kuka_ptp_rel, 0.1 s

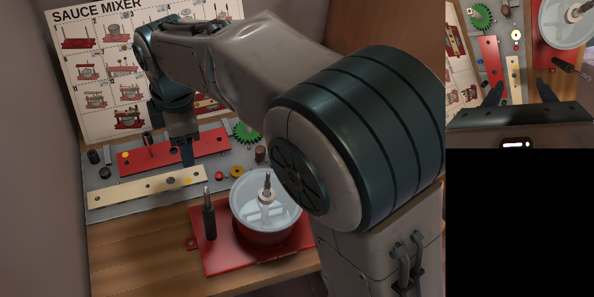R joints -28 15 -21 104 4 59 105, 525 81 1044, 7 -2 -100, -98 16 -7, 67. Torso joints 488. Camera 60 196 1599, 59 -24 -77, -42 -91 -4

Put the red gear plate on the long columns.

PTP_REL {A1 0.77, A2 2.72, A3 0.22, A4 -1.11, A5 0.80, A6 -2.51, A7 -0.74}
